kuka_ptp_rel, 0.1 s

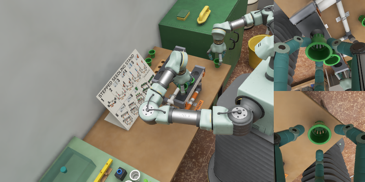R joints 83 56 -96 102 -125 94 1, 478 -322 66, 0 0 -100, -95 -32 0, 66, tips 0 -41 146, 35 20 147, -35 21 146. L joints 87 34 -69 121 -130 126 54, 418 109 247, 6 -12 -99, 98 21 4, 37, tips 0 25 146, 23 -13 146, -24 -14 146. Torso joints 331. Base. Camera -194 786 1329, 56 -36 -75, -70 -68 -20

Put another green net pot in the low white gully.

R: PTP_REL {A1 -0.65, A2 -0.08, A3 -0.01, A4 -0.23, A5 -0.21, A6 -0.63, A7 0.22}
R: GRIP(65.7)
L: PTP_REL {A1 0.21, A2 -0.37, A3 -0.67, A4 -0.85, A5 0.29, A6 0.38, A7 -0.50}
L: GRIP(22.3)
